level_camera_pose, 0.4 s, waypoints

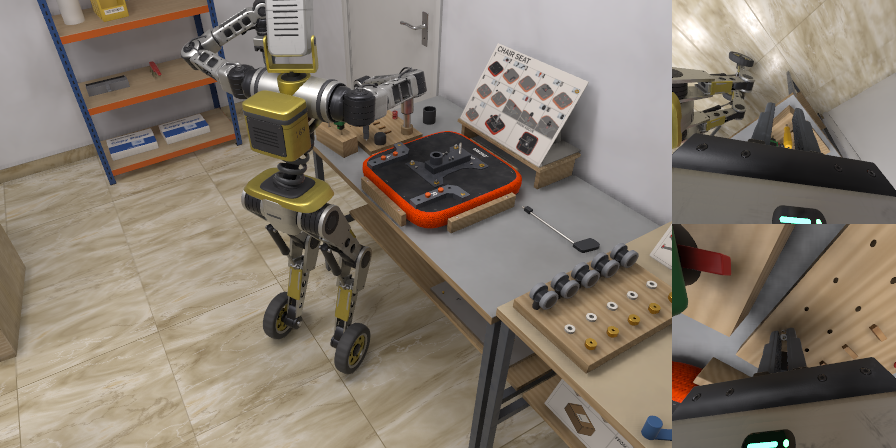R 44 1079 1916, 1 100 0, 13 0 99, 10. L -304 795 1983, 0 100 0, 39 0 92, 26. Base. Camera 1127, -4 62 78, 100 7 0
R511770729501600500513500599010 L424699746500600500539500592026 B500500500

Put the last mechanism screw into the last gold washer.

R521740706501600499513500599000
